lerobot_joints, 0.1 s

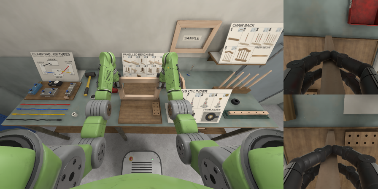R joints -3 25 45 43 126 147 -56, 617 -150 192, 1 8 -100, -100 -1 -1, 0, tips 19 -3 146, 18 8 146, -18 16 146, -18 -19 146. L joints 1 20 59 32 130 139 -52, 616 192 198, 4 -6 -100, 100 2 4, 0, tips 19 5 146, 18 -7 146, -18 -19 147, -18 17 146. Torso joints 766. Base. Head 0 54. Camera 104 0 784, 59 0 -81, 0 -100 0
{"right_j1.pos": -2.8, "right_j2.pos": 24.7, "right_j3.pos": 45.1, "right_j4.pos": 43.4, "right_j5.pos": 125.6, "right_j6.pos": 147.3, "right_j7.pos": -55.6, "right_grip.pos": 0, "right_thumb_x.pos": 18.7, "right_thumb_y.pos": -3.0, "right_thumb_z.pos": 146.0, "right_index_x.pos": 18.4, "right_index_y.pos": 8.0, "right_index_z.pos": 146.0, "right_middle_x.pos": -18.4, "right_middle_y.pos": 15.8, "right_middle_z.pos": 146.3, "right_ring_x.pos": -18.4, "right_ring_y.pos": -19.3, "right_ring_z.pos": 145.9, "left_j1.pos": 1.0, "left_j2.pos": 19.5, "left_j3.pos": 58.7, "left_j4.pos": 32.4, "left_j5.pos": 130.3, "left_j6.pos": 139.1, "left_j7.pos": -52.0, "left_grip.pos": 0, "left_thumb_x.pos": 18.6, "left_thumb_y.pos": 4.6, "left_thumb_z.pos": 145.8, "left_index_x.pos": 18.4, "left_index_y.pos": -6.6, "left_index_z.pos": 145.5, "left_middle_x.pos": -18.4, "left_middle_y.pos": -18.7, "left_middle_z.pos": 146.6, "left_ring_x.pos": -18.4, "left_ring_y.pos": 16.6, "left_ring_z.pos": 145.8, "t1.pos": 766.5, "forward.pos": 0.0, "left.pos": 0.0, "turn_left.pos": 0.0, "pan.pos": 0.1, "tilt.pos": 54.1}

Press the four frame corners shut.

{"right_j1.pos": -2.8, "right_j2.pos": 24.5, "right_j3.pos": 45.1, "right_j4.pos": 43.5, "right_j5.pos": 125.6, "right_j6.pos": 147.3, "right_j7.pos": -55.6, "right_grip.pos": 0, "right_thumb_x.pos": 18.5, "right_thumb_y.pos": 5.7, "right_thumb_z.pos": 141.7, "right_index_x.pos": 18.4, "right_index_y.pos": -5.0, "right_index_z.pos": 140.1, "right_middle_x.pos": -18.4, "right_middle_y.pos": 3.0, "right_middle_z.pos": 141.4, "right_ring_x.pos": -18.4, "right_ring_y.pos": -6.3, "right_ring_z.pos": 141.7, "left_j1.pos": 1.2, "left_j2.pos": 19.2, "left_j3.pos": 58.2, "left_j4.pos": 32.9, "left_j5.pos": 131.4, "left_j6.pos": 138.7, "left_j7.pos": -51.7, "left_grip.pos": 0, "left_thumb_x.pos": 18.3, "left_thumb_y.pos": -2.5, "left_thumb_z.pos": 142.5, "left_index_x.pos": 18.4, "left_index_y.pos": 5.2, "left_index_z.pos": 140.5, "left_middle_x.pos": -18.4, "left_middle_y.pos": -3.7, "left_middle_z.pos": 141.5, "left_ring_x.pos": -18.4, "left_ring_y.pos": 5.8, "left_ring_z.pos": 141.4, "t1.pos": 766.2, "forward.pos": 0.4, "left.pos": -0.1, "turn_left.pos": 0.0, "pan.pos": 0.1, "tilt.pos": 54.1}
